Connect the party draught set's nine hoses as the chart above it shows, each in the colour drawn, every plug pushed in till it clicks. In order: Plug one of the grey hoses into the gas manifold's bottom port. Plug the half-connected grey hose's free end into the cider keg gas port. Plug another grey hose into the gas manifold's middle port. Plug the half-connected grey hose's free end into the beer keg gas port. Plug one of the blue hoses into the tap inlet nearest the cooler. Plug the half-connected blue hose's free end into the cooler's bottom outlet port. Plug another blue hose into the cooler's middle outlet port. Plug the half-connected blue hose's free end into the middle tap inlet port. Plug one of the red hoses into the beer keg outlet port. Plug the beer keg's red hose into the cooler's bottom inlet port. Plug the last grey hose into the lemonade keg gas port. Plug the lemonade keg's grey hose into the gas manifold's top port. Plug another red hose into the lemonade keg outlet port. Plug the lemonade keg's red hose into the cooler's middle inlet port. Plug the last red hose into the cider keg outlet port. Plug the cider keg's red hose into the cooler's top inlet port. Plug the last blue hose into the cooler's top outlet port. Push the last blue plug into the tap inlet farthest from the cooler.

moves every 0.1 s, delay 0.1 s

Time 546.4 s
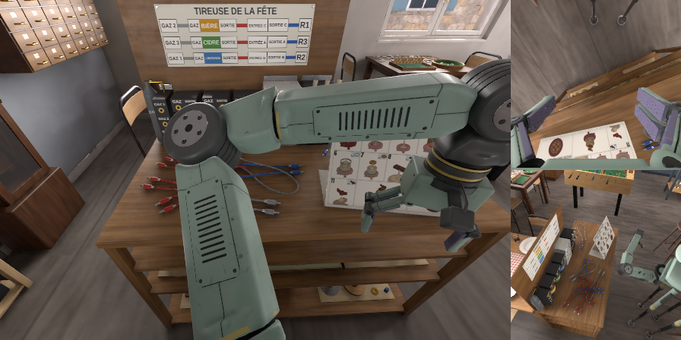C539 R565584308500600500408500539120e479547325

hold
R500494500
R500485500
R500475500
R500469500
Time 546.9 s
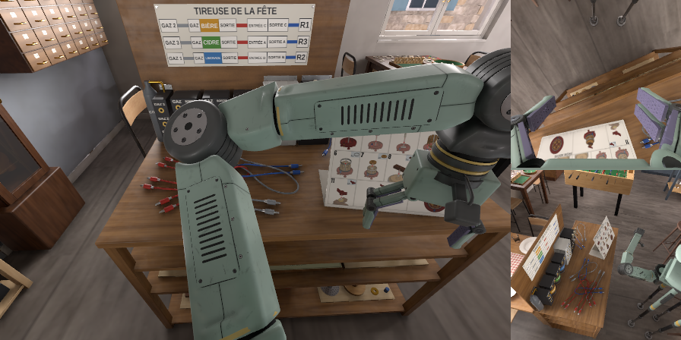C539 R565579308500600500408500539120e480544324

R500473500
R500480500
R500490500
hold
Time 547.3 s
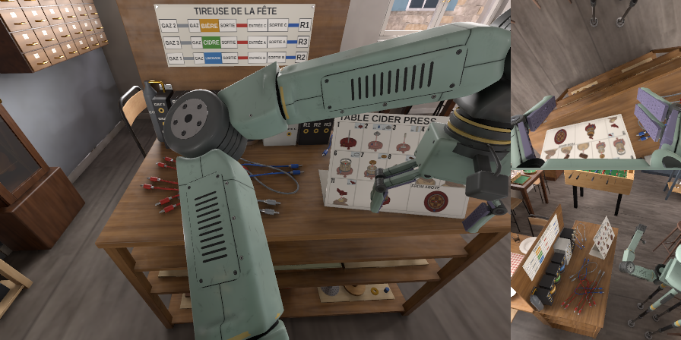C539 R565570308500600500408500539120e481541323

hold
R500500500
R500497500
R500492500e499490499
R500487500e499485499
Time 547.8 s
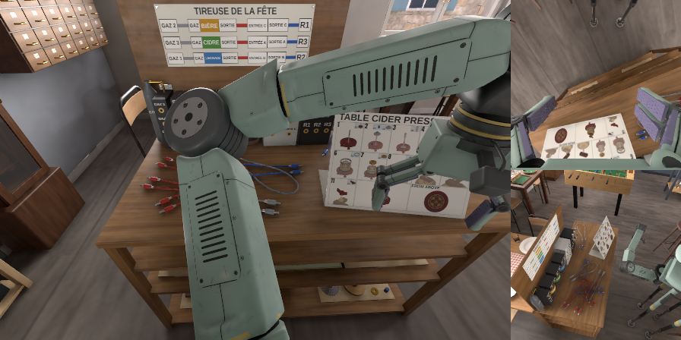C539 R565569308500600500408500539120e481540322

R500487500e499485500
hold
hold
hold
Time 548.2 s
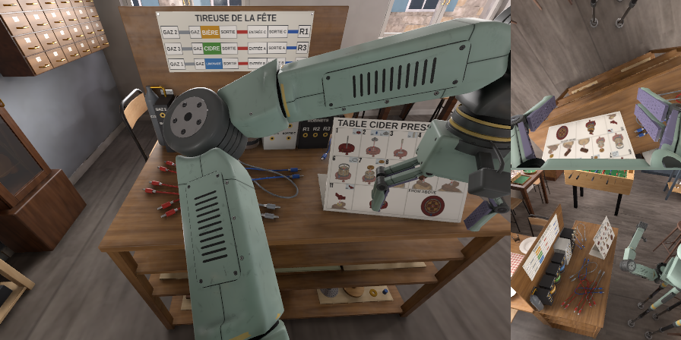C539 R565570308500600500408500539120e481540322

hold
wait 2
B505497504
B513492511
B524485520
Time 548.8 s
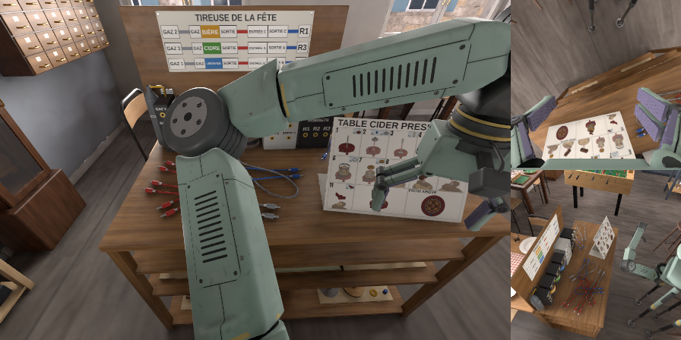C539 R565570308500600501408500539120e482540323

B533480528
B542475536
B549471542
B554469546
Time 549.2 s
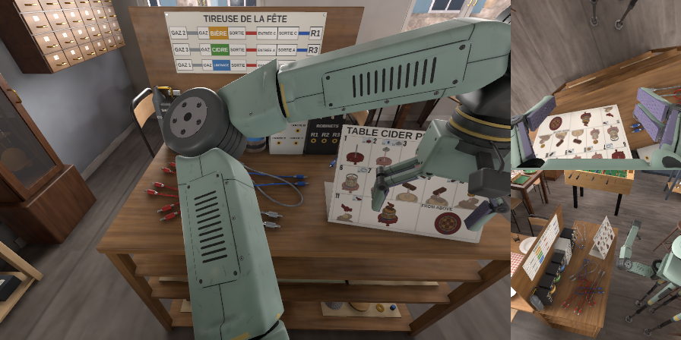C539 R565570308500600501408500539120e482540324

B558467549
B559466550
B561464552
B561465552
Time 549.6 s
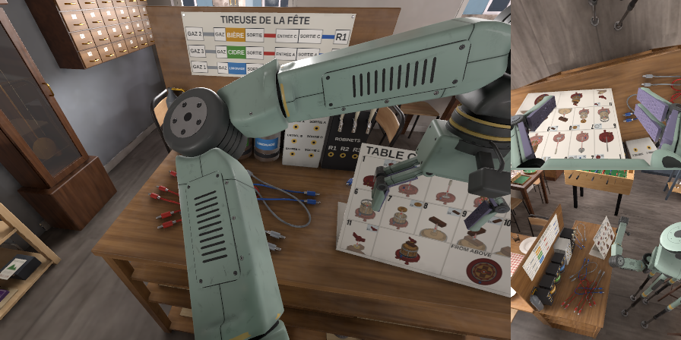C539 R565570308500600500408500539120e482540325

B557467548
B552470545
B545474539
B537478532
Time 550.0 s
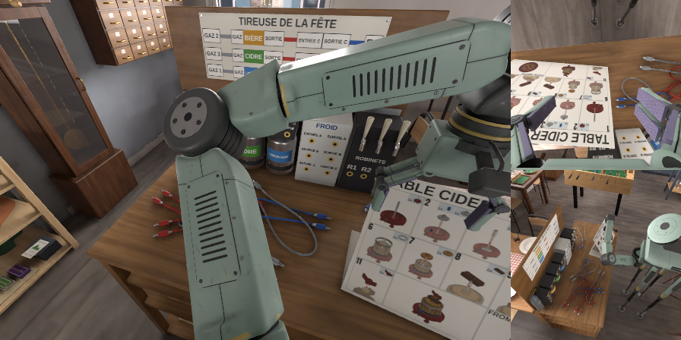C539 R565570308500600500408500539120e481540324

B529482525
B519488516
B510494508
hold
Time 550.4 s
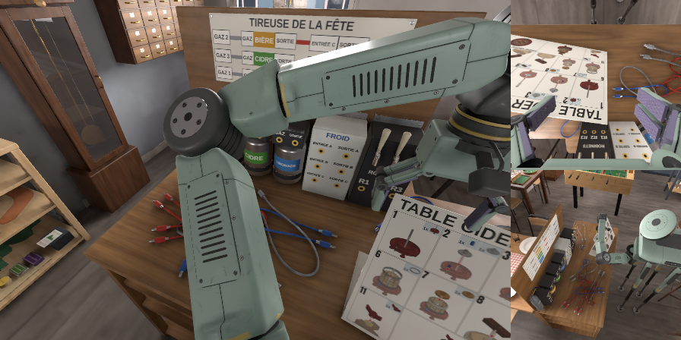C539 R565570308500600500408500539120e481540322

hold
hold
hold
hold
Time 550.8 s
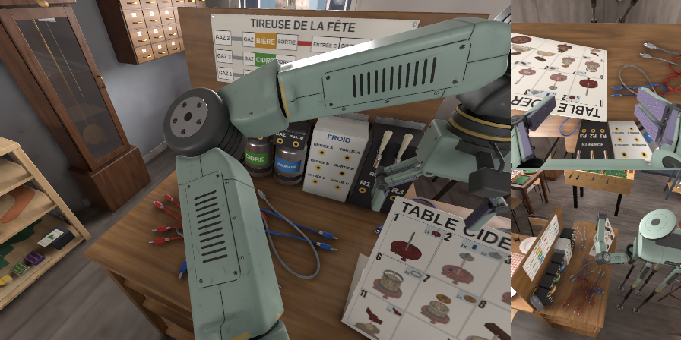C539 R565570308500600500408500539120e481540322

R506501494493491498460
R513502488485482496460
R521501484477473496460
R528499482473467496460
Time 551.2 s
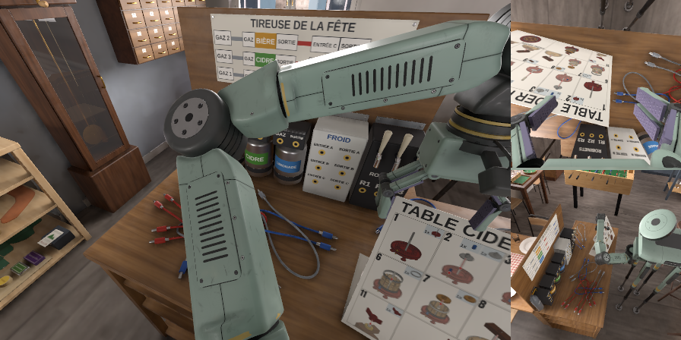C539 R568570305505599487403507522112e482542323

R534495483471463497460
R540492485470462498460e507522512
R545490488469462499460
R549489492468462501460
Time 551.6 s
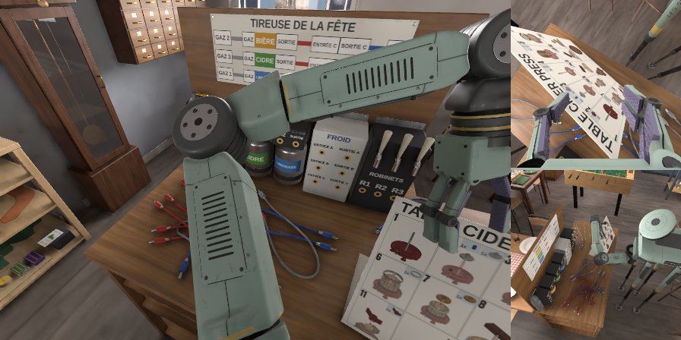C539 R583568298523587455406508468077e485548327

R552488497469462503460
R554489501469463504467
R558491506468463506500e513500503
R558493509468465507500
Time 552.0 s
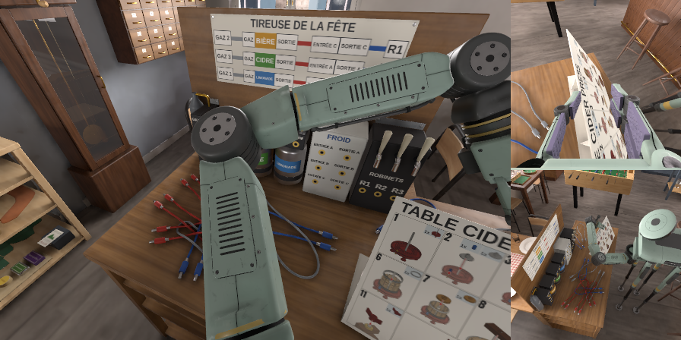C539 R604564297547565440435479427041e490550329

R559496512468466509500
R559500515467466510500
R559504518467467512500
R557507519467469513500
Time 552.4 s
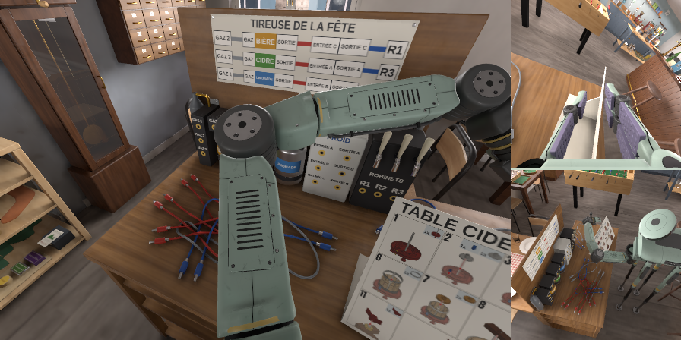C539 R628563302567546442479437426030e499549330

R556511519467470513500
R556515520466470513500
R554517521466470513500
R552519522466470513500
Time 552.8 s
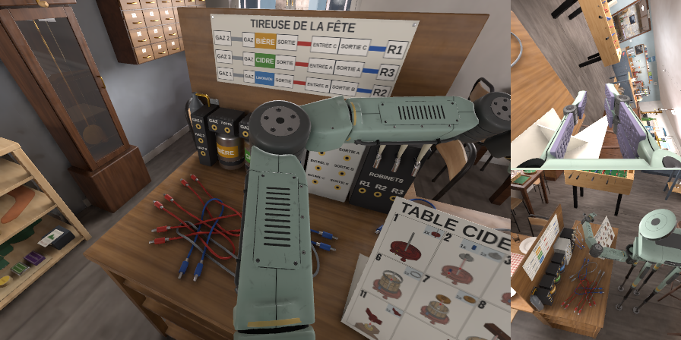C539 R648567309580536452515411457030e510548329

R551520523465470513500
R550521524465469512500
R549519526465468510500
R548517526466467507500
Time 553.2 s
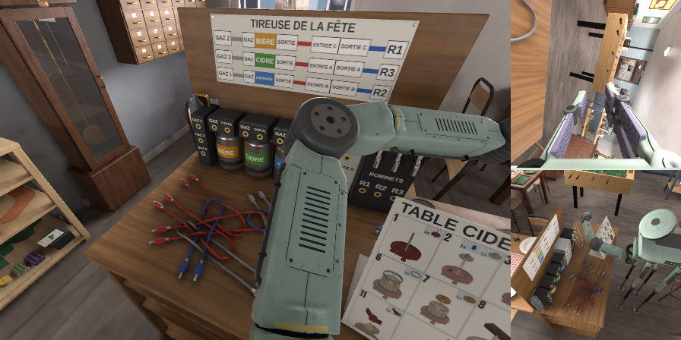C539 R672576319591533473539411524030e530544324

R545513526467467504500
R544509526466467502500
R542501526466466498500
R539495525467465495500
